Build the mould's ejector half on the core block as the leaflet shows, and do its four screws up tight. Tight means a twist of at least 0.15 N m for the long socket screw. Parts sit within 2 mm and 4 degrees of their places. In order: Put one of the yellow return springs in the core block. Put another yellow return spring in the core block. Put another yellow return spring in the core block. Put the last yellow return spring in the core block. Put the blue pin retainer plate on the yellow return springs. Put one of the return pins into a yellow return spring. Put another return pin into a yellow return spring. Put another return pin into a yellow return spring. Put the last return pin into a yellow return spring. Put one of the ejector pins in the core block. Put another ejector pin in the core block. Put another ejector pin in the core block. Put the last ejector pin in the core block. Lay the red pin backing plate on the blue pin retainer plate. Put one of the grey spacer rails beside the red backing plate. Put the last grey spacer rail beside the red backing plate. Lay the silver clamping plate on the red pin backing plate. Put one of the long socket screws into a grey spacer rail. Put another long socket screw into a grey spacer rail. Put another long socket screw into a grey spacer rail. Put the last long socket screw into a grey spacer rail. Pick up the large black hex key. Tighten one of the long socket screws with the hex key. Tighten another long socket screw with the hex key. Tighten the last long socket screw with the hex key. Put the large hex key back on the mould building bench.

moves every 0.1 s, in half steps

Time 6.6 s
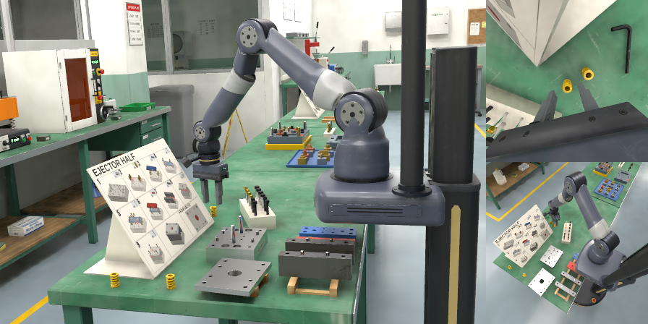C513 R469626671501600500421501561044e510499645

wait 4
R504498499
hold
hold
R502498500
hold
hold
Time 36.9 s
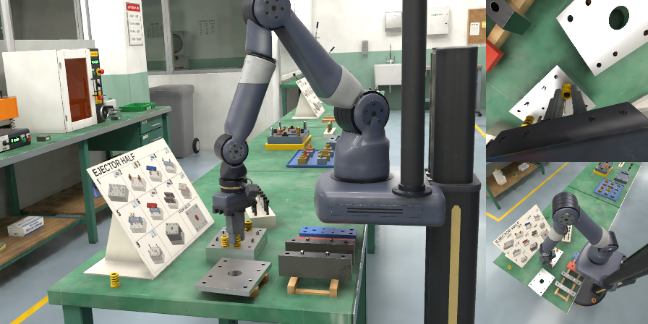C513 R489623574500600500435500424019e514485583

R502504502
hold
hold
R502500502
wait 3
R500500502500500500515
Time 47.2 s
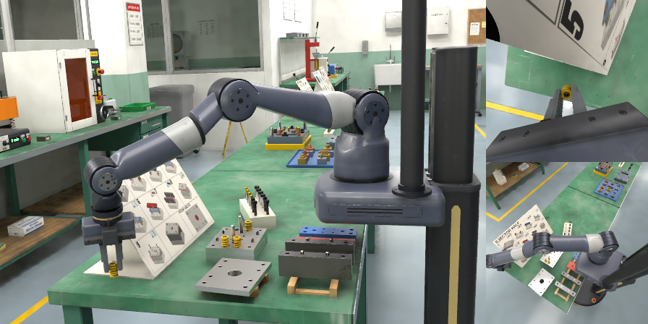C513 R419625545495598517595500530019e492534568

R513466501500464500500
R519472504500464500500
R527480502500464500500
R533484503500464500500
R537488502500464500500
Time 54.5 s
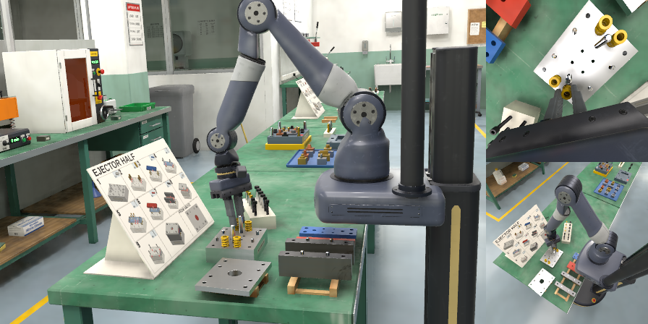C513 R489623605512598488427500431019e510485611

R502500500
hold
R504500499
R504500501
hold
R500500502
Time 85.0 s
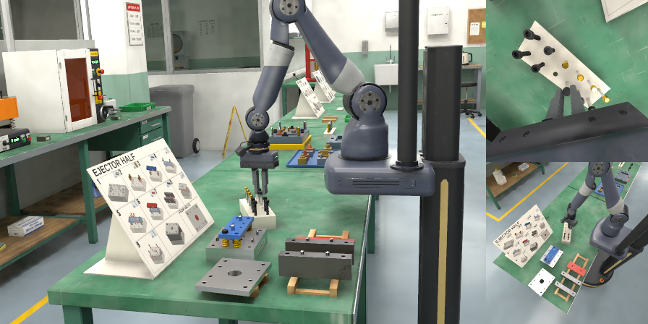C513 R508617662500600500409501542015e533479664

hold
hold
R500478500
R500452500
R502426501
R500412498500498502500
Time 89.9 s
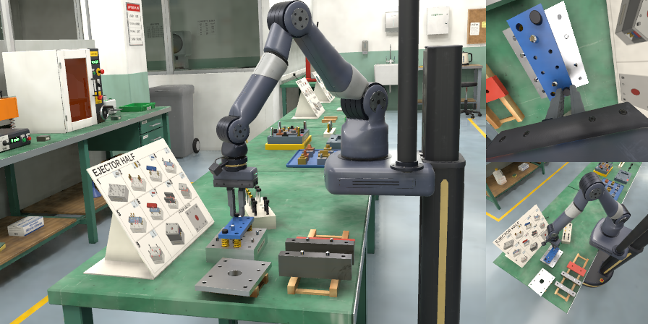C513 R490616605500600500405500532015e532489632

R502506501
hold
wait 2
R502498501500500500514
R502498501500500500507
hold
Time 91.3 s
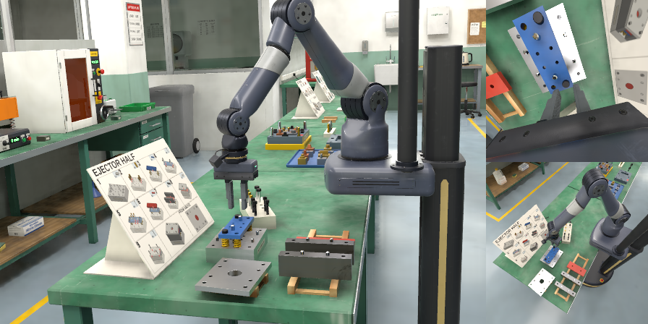C513 R491610609500600500406500533027e535485635

R523480589500512500497
R527494596500510500500
R527500598500508500500
R528500600500510500500
R526498601500510500500
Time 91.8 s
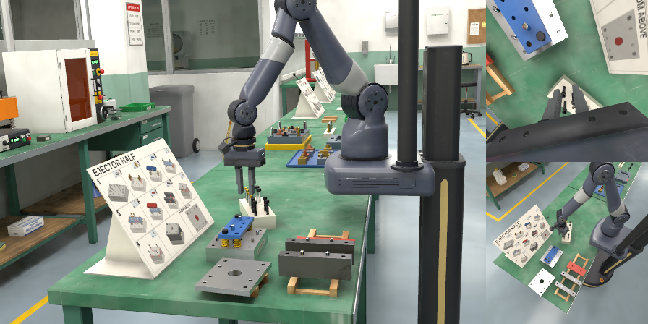C513 R497608634500600499409500542024e538477649

R528498602502510500500
R528500600502510500500
R527502598500508500500
R525502597500508500500
R523508589502510500500
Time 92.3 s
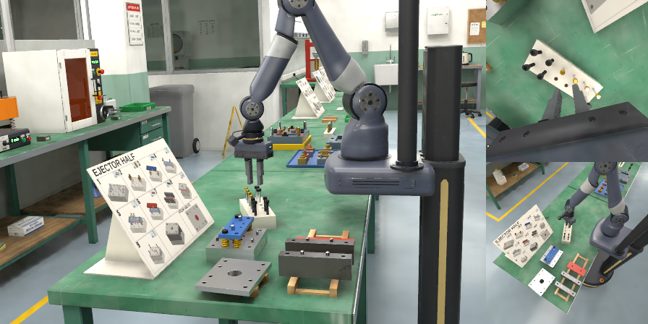C513 R504609662500600499414500550024e540474665

R517520562502508500500
R509528531502506500500
R505520511
hold
hold
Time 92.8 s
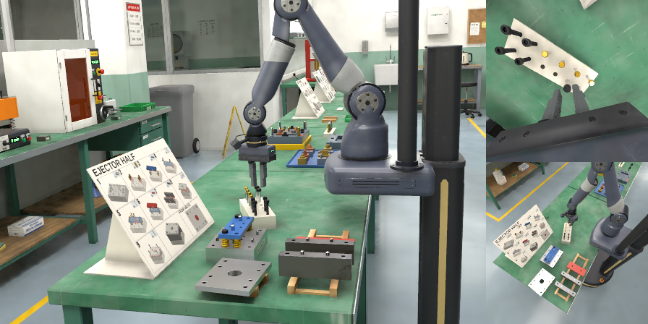C513 R506613670500600500416500554024e536476670

hold
hold
hold
R500500500
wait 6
R502508501
R503514503
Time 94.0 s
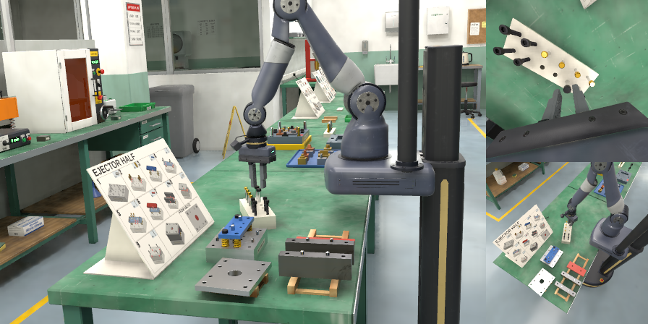C513 R506614670500600500416500554024e535477670

R501516504
R500514502
hold
hold
R502498501500500500476
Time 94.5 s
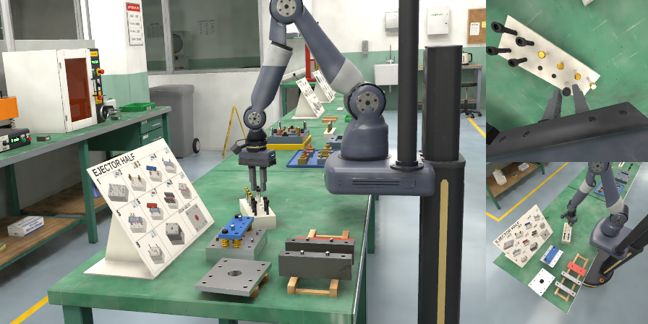C513 R506617671500600500416500554024e533479670

R502500501
hold
hold
hold
hold
R500474500
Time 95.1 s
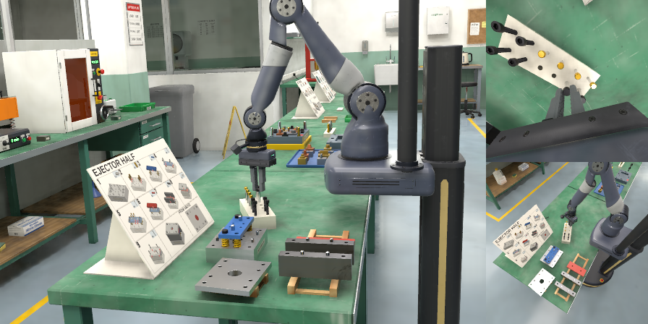C513 R506617671500600500416500554014e533479670

R500446500
R502418501500506500500
R501404496500514500500
R497412468500522500500
R491436436500526500500
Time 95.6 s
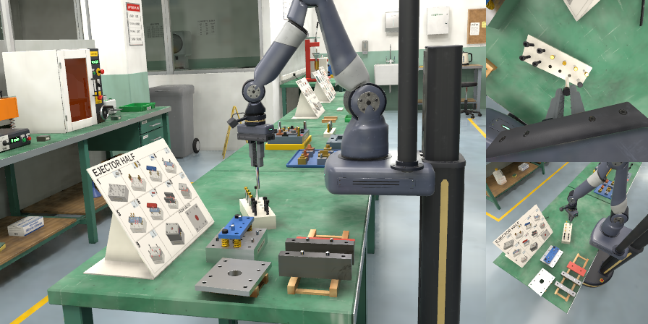C513 R506595666500600500424500564014e551467668

R487464411500526500500
R486486396498524500500
R484494389498524500500
R486494388498524500500
R487494390498524500500
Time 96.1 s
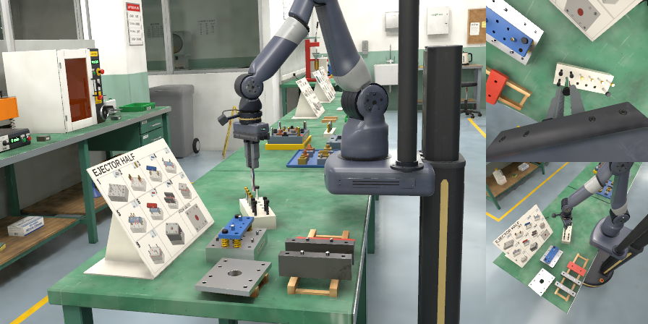C513 R502591637500600500440500580014e553467656

R485496391498526500500
R485496391500526500500
R485496391500524500500
R486506398498524500500
R489520410498526500500
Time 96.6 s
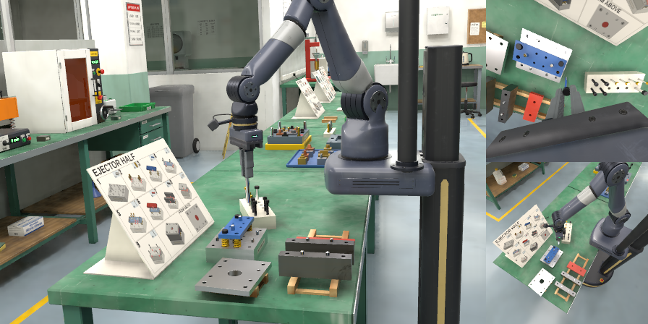C513 R498591608500600500461500592014e549473642

R494536446498518500500
R498542482498508500500
R500528500
hold
hold
hold
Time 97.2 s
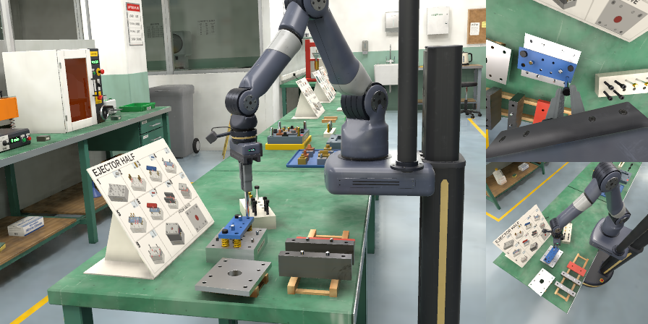C513 R497598603500600500467500594014e544477636

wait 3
R505502503
R505504503
R504504501
R502504501
R502506501
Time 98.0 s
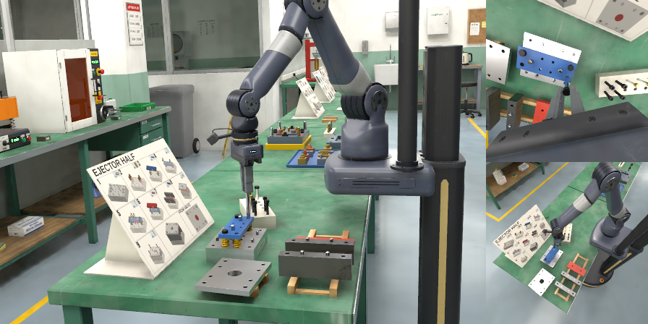C513 R498599603500600500467500594014e544478636

R500506502
hold
hold
hold
hold
R502516501
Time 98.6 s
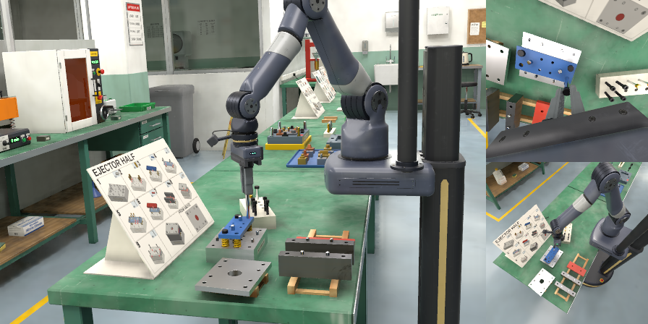C513 R498600603500600500467500594014e543478635

R502534501
R502548501
R502552501
R502548501
R502542501
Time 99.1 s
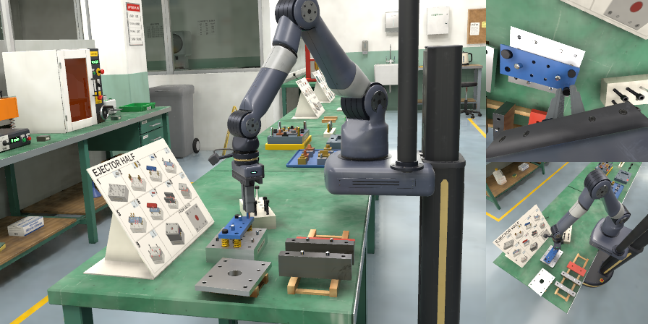C513 R498614603500600500467500594014e537485631

R502530501
R502516501
hold
R502500501
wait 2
R502500501500500500515
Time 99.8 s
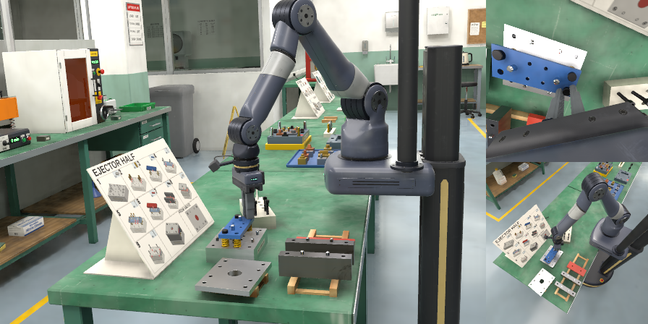C513 R498617603500600500467500594014e535488630

R502500501500500500508
hold
hold
hold
hold
R500476502
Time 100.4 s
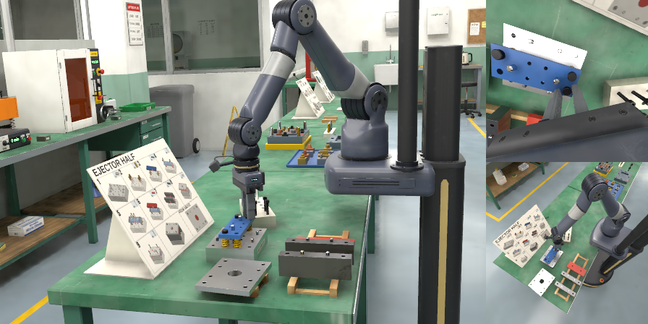C513 R498617603500600500467500594022e535488630

R502456508500504500500
R506454536500514500505
R507466566500524500500
R508480588500526500497
R511492598500526500500
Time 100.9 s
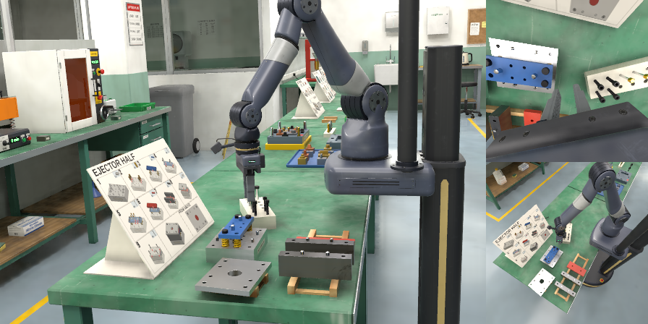C513 R499608619500600500484500599024e539479639

R511498600500526500500
R513500600500524500500
R513500600500524500500
R512500602500526500500
R512500602502526500500
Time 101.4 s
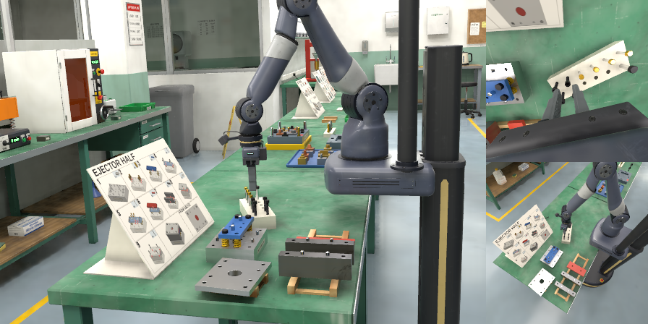C513 R502608646500600499508501600024e539475654

R511500600502524501500
R511500600502524501500
R511500600502526500500
R510502596500526500500
R510508588500524500500
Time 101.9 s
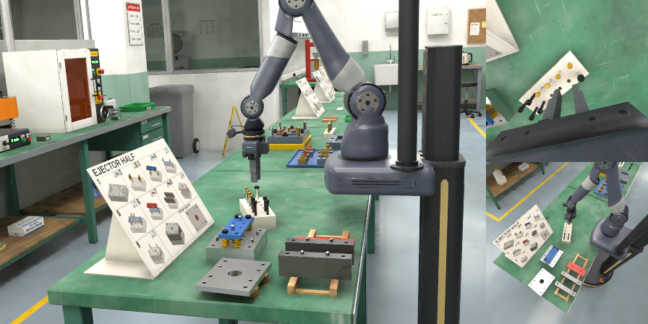C513 R504609673499600499532501595024e540474670

R508520560502520500500
R503528530502514500500
R501520512
hold
hold
hold
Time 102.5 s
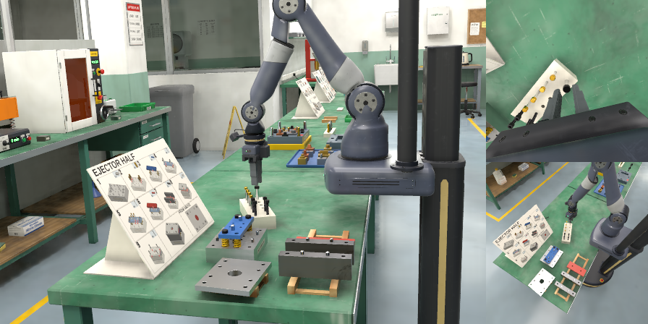C513 R505613679500600500540500592024e536477675

hold
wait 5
R502508500
R502516500
R502516500
R502514500
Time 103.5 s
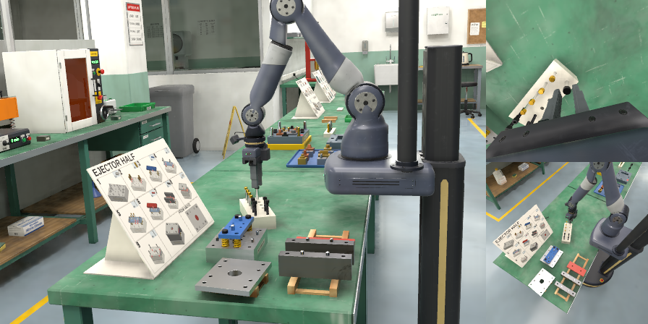C513 R505616679500600500540500592024e534478675

hold
hold
R500500502500500500476
hold
hold
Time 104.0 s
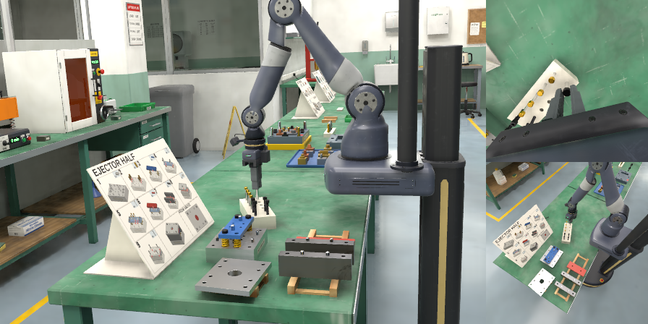C513 R505617679500600500540500592015e533479676

R502498500
hold
hold
hold
R502478501
R502452501
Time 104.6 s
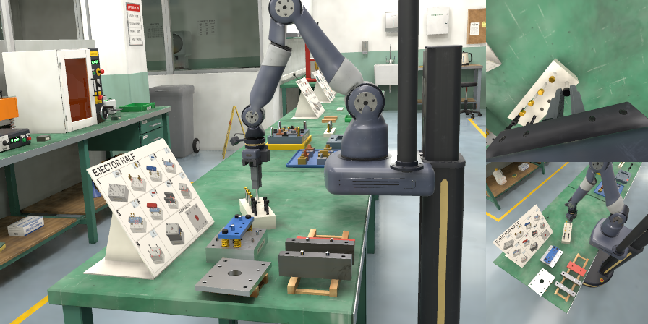C513 R505616679500600500540500592015e534478675

R500424500500502500500
R499408496500504500500
R497414478500506500500
R493430452500506500500
R489458425500506500500
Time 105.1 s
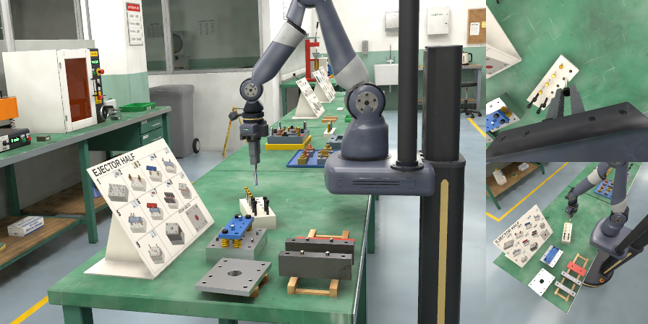C513 R504594673500600500543500590015e553467670

R486484407500506500500
R485496399500506500500
R486498396498506500500
R485496399498504500500
R487496400498504500500
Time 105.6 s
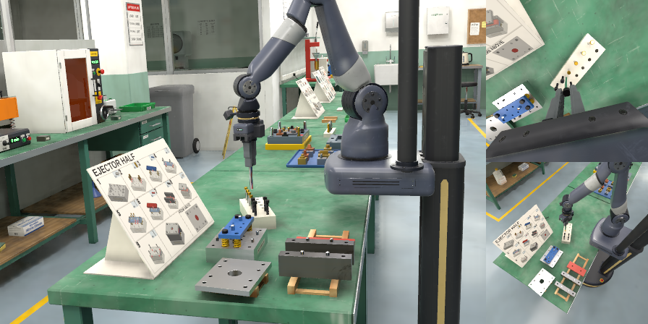C513 R501592649500600501548500588015e552468658

R485498399498506500500
R485498399498506500500
R484496397498506500500
R486496398498506500500
R485496399500506500500
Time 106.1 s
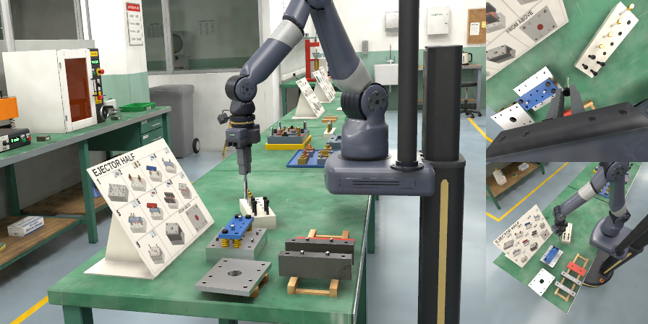C513 R496591618500600500553500585015e548472646

R485496399500506500500
R485496399498506500500
R486496398498506500500
R486496398498506500500
R485498403498504500500
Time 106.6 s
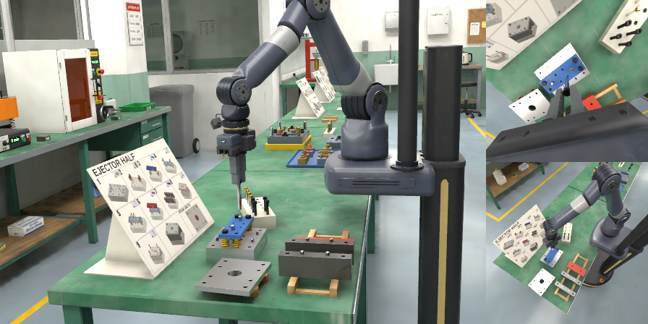C513 R492590590500600500558500582015e544480631

R487512409498506500500
R490526422500506502500
R494536456
R499536488498502500500
R500522502
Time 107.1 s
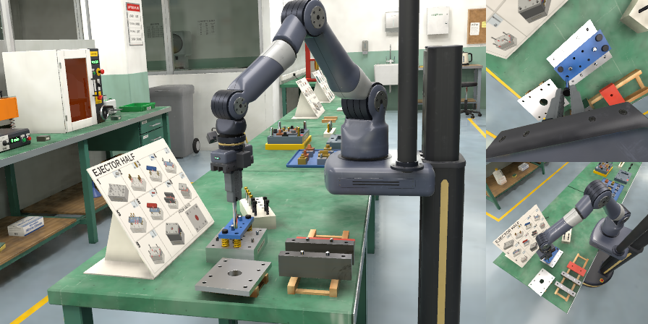C513 R490597573500600500561500580015e540490621

R501506504
hold
hold
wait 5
R502502501
R502506501
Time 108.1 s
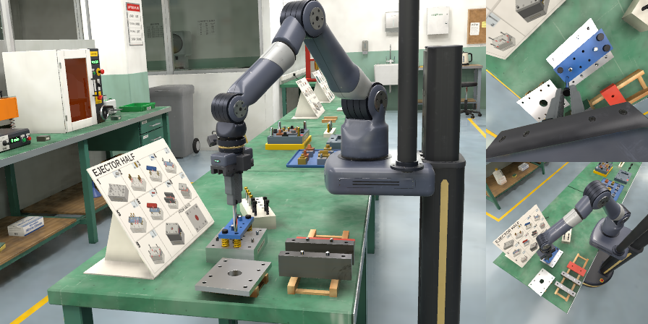C513 R490598574500600500561500579015e539490621

R502506501
R502504501
R502504501
R502504501
hold
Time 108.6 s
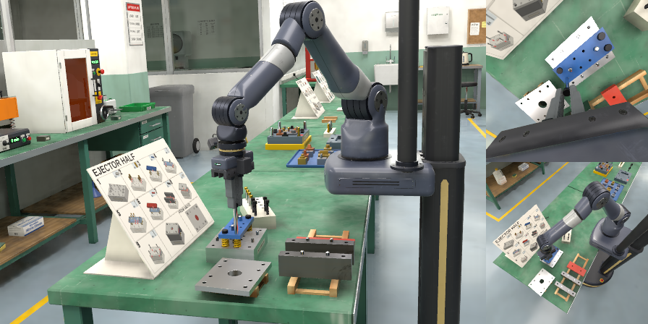C513 R490600573500600500561500579015e539491620

hold
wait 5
R501516504
R503534503
R502548501
R502552501
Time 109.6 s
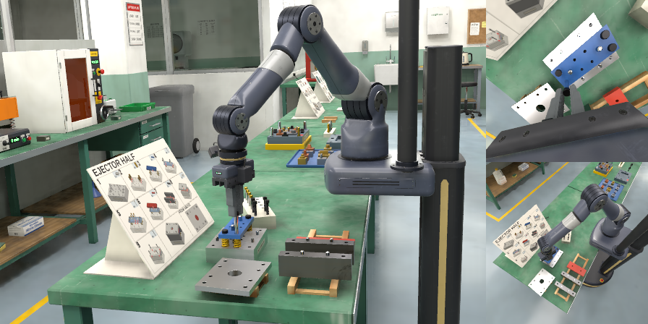C513 R490605574500600500561500579015e537494618

R502550501
R502542501
R502530501
R502516501
hold
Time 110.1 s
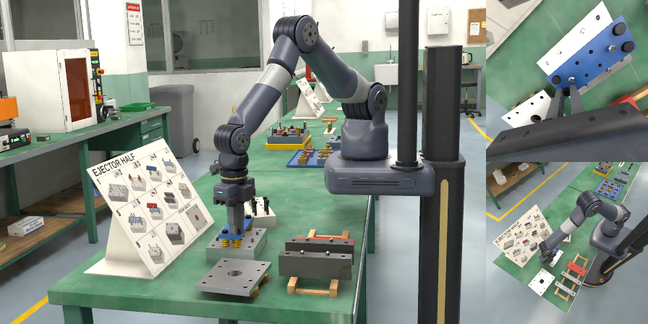C513 R490617574500600500561500579015e534500615

hold
R502498501500500500514
R502498501500498500507
hold
hold
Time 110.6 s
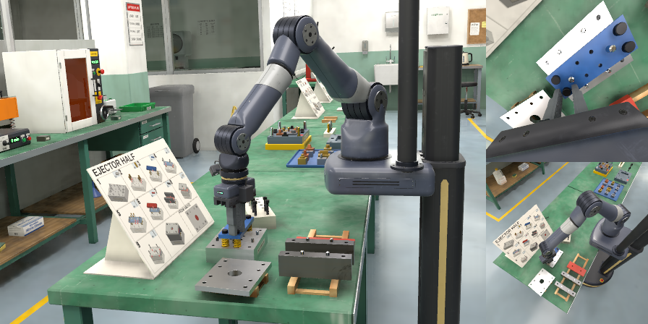C513 R490617574499600500560500580022e534500615

hold
hold
R500476502
R502456508500502500497
R507454539500502500507
R511466573500500500500
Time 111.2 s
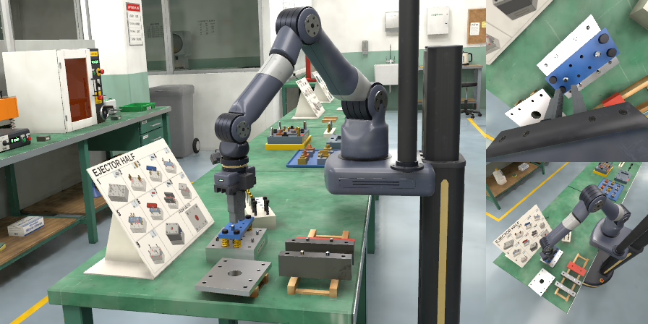C513 R491610579500600500561500579019e536494619

R512480594
R513492600
R516498603
R516500603
R516500603
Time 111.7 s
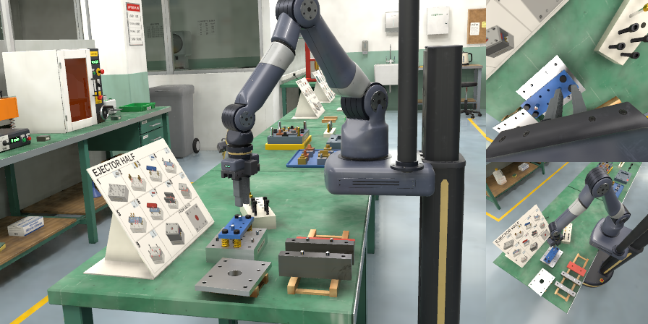C513 R494608607499600500561501580019e537484633

R514498604
R514498605
R516498605
R516498603
R514500604
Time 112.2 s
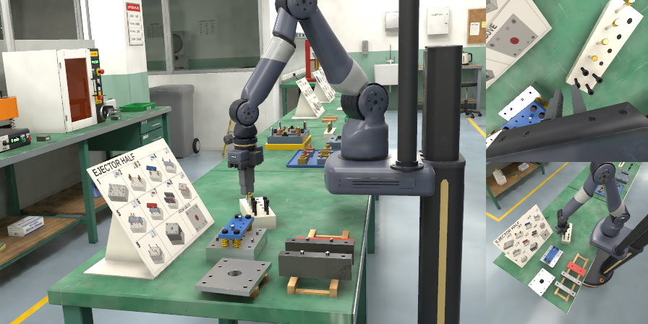C513 R498608635499600500561501580019e538477648

R515504599
R514506593
R511518563
R506528534
R503520514
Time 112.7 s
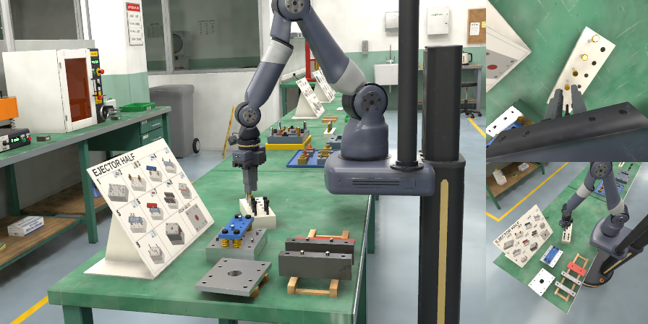C513 R500613652499600500561500580019e535477658

R501506504500500500500
hold
hold
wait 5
R502508500
R502516500
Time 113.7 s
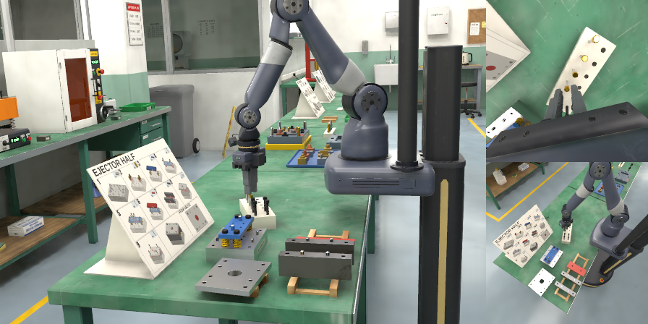C513 R500614652499600500561500580019e534479658

R502516500
R502512500
R502508501
hold
hold
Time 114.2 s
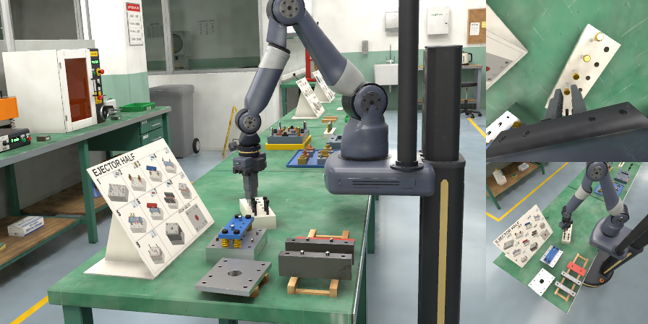C513 R500617652499600500561500580019e531481658

R502498501500500500481
hold
hold
hold
hold
hold
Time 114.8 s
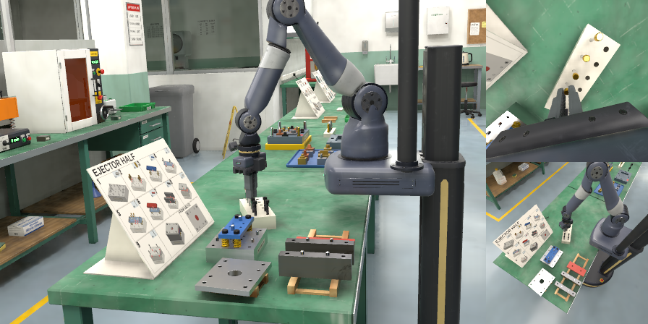C513 R500617652499600500561500580010e531481658

R500474500
R500446500
R500420502
R499404496
R495414470
